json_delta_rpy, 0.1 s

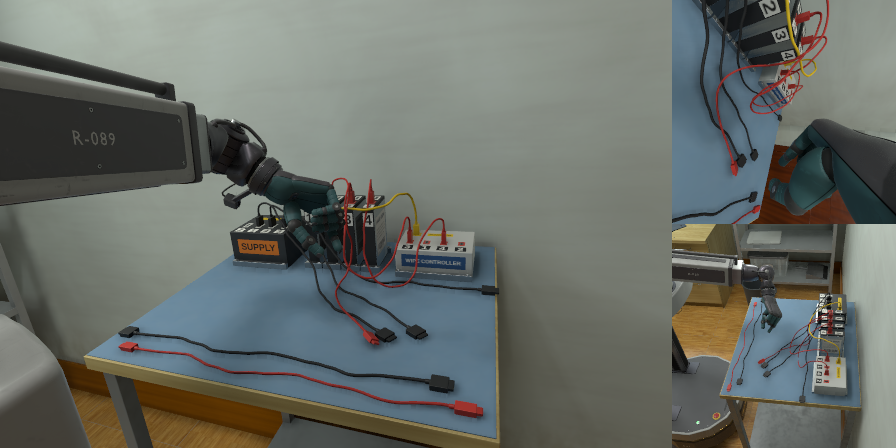R 551 -95 153, -42 -51 -75, 81 -58 -6, 6, tips 15 30 122, 16 65 123, 6 37 87, -9 31 78, -18 32 70. Base. Camera 1 -329 386, 88 35 -31, 34 -94 -9

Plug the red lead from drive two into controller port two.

{"arm": {"position": {"x": -2.5, "y": -10.2, "z": -19.6}, "rotation": {"roll": -2.1, "pitch": 0.7, "yaw": -2.6}}}
